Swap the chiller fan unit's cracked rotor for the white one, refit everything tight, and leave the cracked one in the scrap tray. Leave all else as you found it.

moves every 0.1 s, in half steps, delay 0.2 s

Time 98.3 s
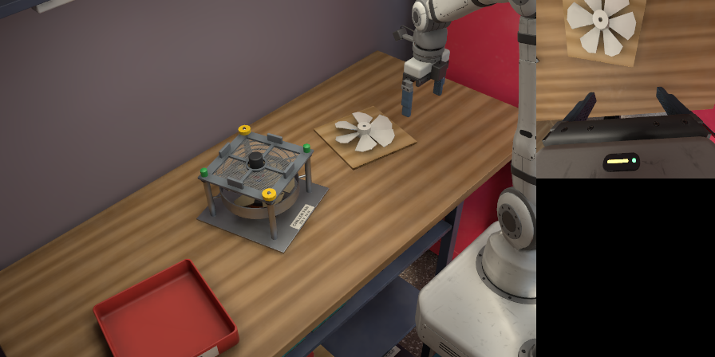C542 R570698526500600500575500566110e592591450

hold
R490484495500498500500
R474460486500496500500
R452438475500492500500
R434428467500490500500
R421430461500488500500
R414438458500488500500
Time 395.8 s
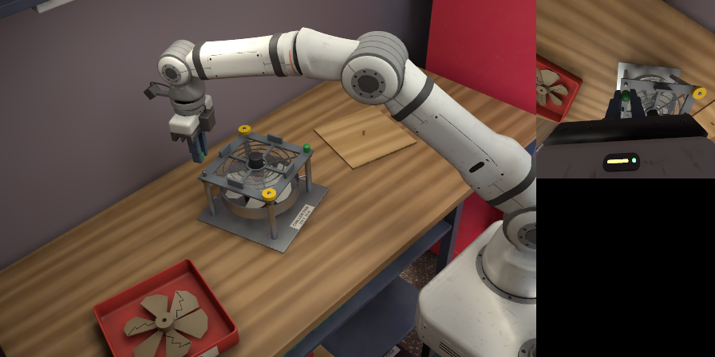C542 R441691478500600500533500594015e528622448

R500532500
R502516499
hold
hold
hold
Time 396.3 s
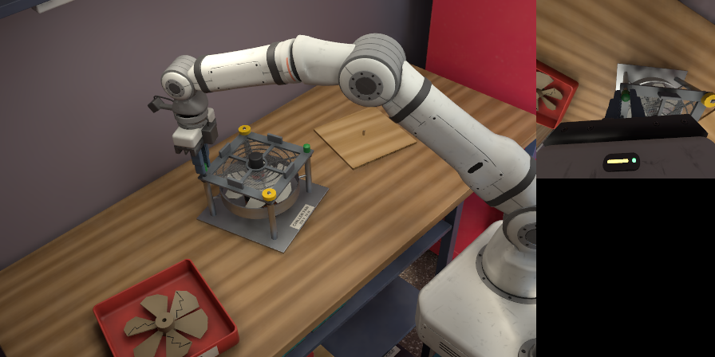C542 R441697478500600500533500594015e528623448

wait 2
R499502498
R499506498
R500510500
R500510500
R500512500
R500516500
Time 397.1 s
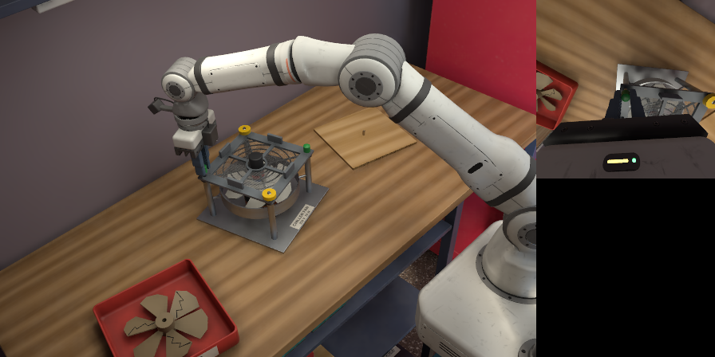C542 R441698478499600500533500594015e527623448

R500510500
hold
hold
R502500499500500500510
R502500499500500500506
hold
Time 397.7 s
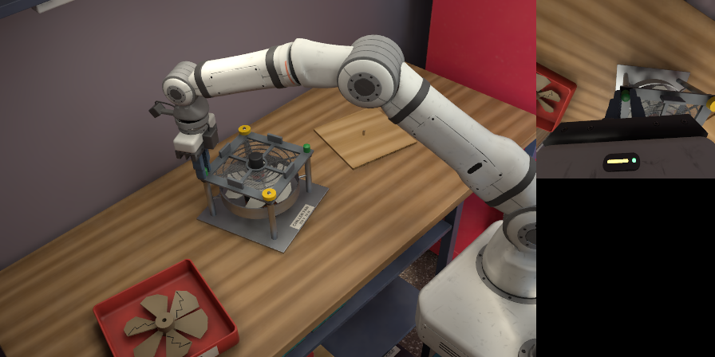C542 R441701478500600500533500594015e527623448

hold
hold
hold
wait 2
R500484500
R500470500
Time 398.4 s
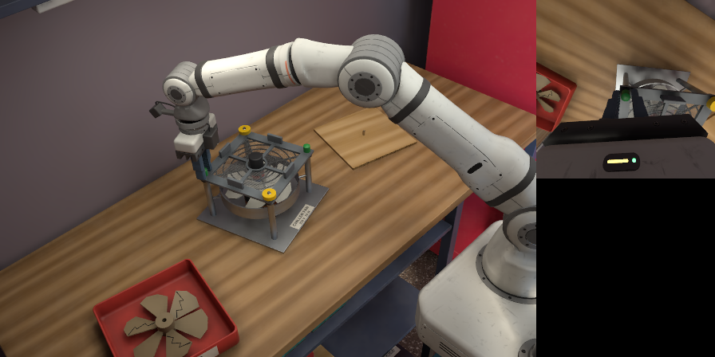C542 R441701478500600500533500594021e527623448

R500472500
R500484500
hold
R500496500
R502498499499500498479
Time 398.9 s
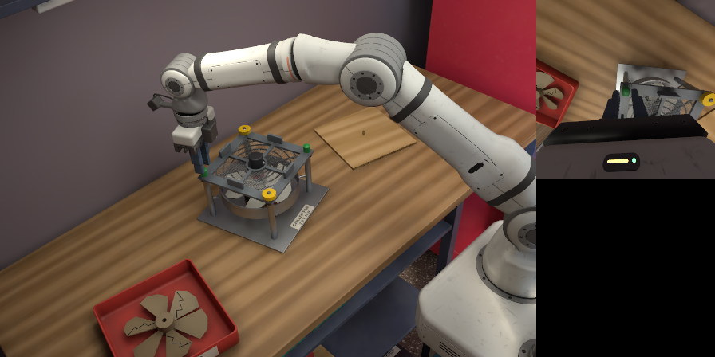C542 R441696478500600500533500594021e528623448

hold
R500502500500500500500
hold
hold
hold
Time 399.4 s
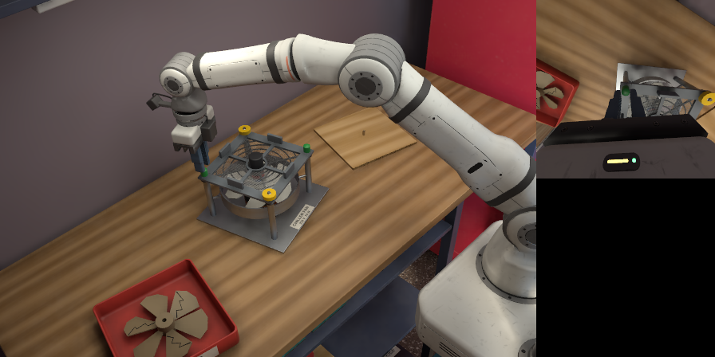C542 R441696478500600500533500594002e527623448

hold
R500504500
R500508500
R500514500
R502514499
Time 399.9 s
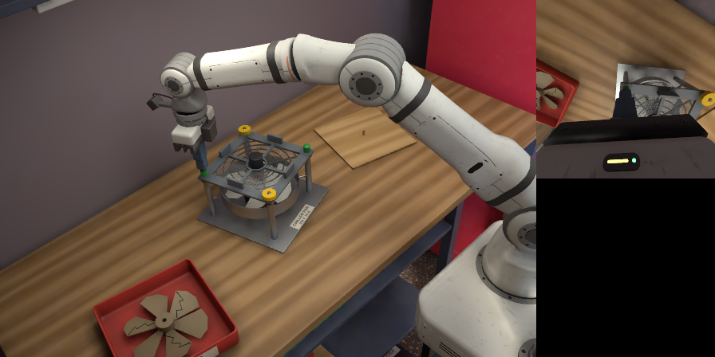C542 R441697478500600500533500594000e527623448

R502520499
R500526500
R499532498
R501536497
R501538497
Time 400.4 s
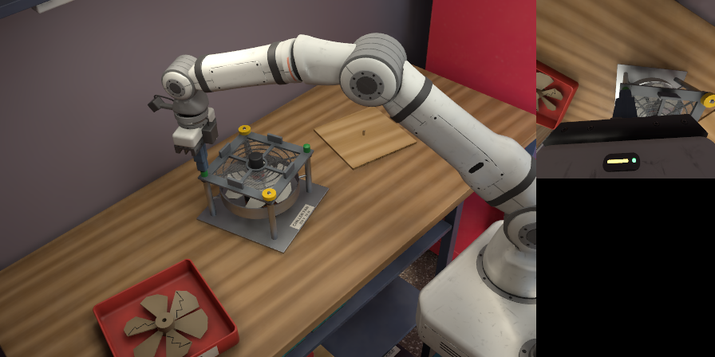C542 R441697478499600500533500594000e527623448

hold
hold
R501510497
R502480499
R507442497
R520412497501502502540
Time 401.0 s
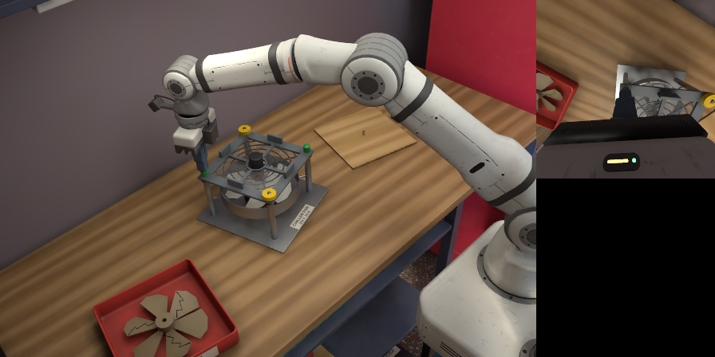C542 R441697478500600500533500594000e527623448

R545422496501506504540
R571446497501510504540
R592462495501510504540
R602468494502512506540
R604472493502512506540
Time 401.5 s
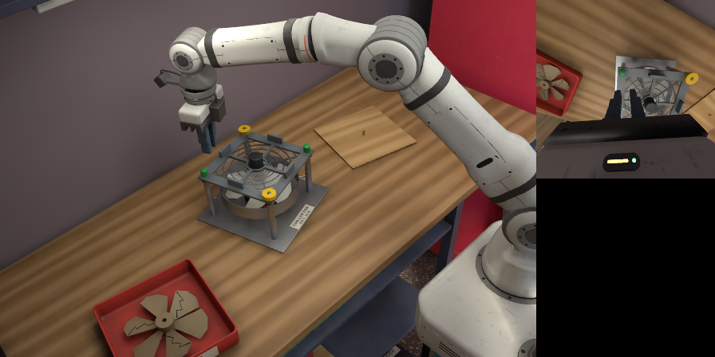C542 R452681478497600501538500593024e542608444

R603472491502512506540
R596474494503510503540
R585476494503510503540
R567482496501508504540
R552486496501506502537
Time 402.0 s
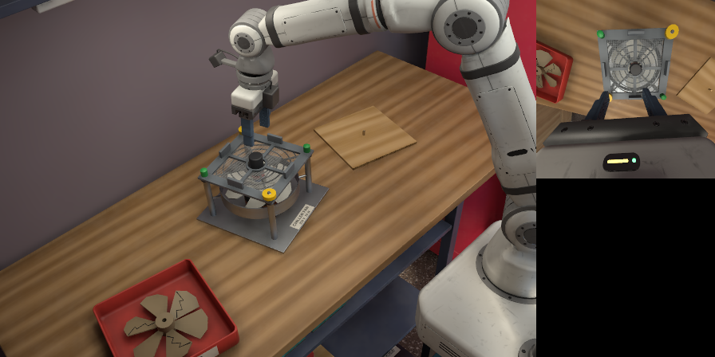C542 R478673476493600504547500588069e567593437

R529492498
R513496500
R504500500
hold
hold
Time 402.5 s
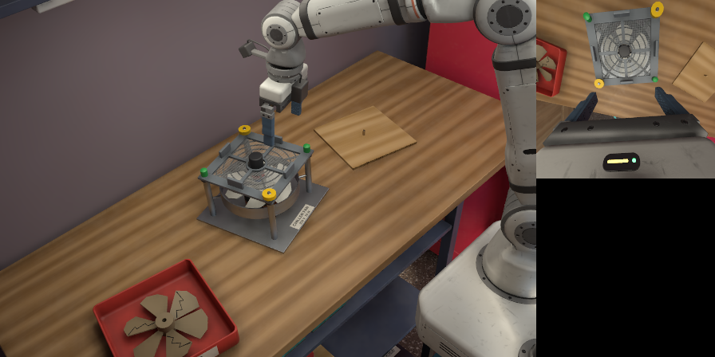C542 R487671476491599505550500587110e574591434

hold
hold
hold
hold
hold
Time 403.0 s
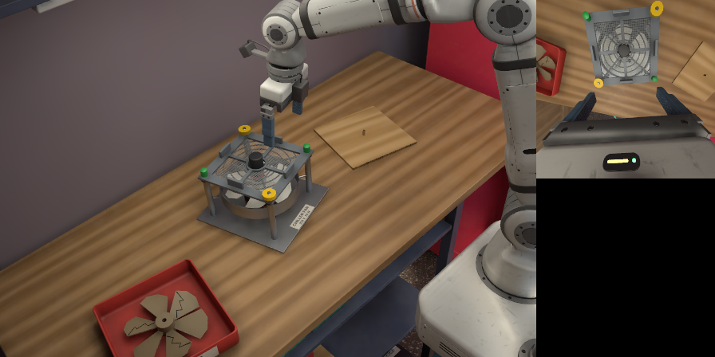C542 R488671476491600505550500587110e574591434

hold
hold
hold
hold
hold
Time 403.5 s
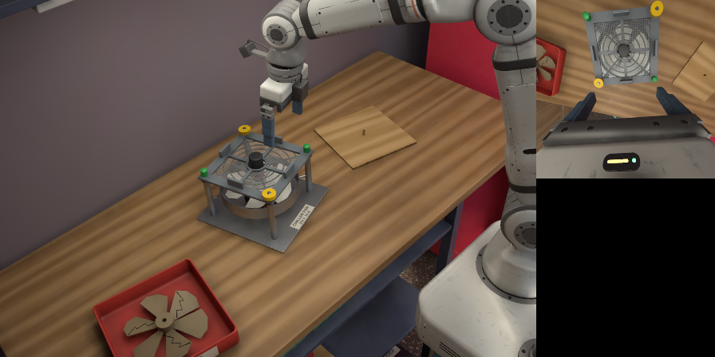C542 R488671476491600505550500587110e574591434

done
